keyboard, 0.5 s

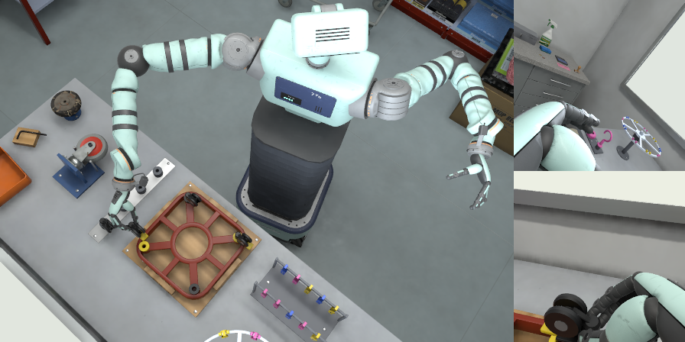R -317 1331 394, 41 78 -48, -76 0 -65, 13, tips 13 26 105, 18 51 105, 3 51 105. L 600 1127 438, -79 19 -58, -61 -12 78, 81, tips 13 10 103, 18 -89 104, 3 -89 105. Base. Camera 2313, 4 92 40, 100 -4 0

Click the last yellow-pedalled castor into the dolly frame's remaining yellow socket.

R> d24 f8 s39 l1 x13 thumb 0 -3 1 index 0 1 1 middle 0 1 0 L> s1
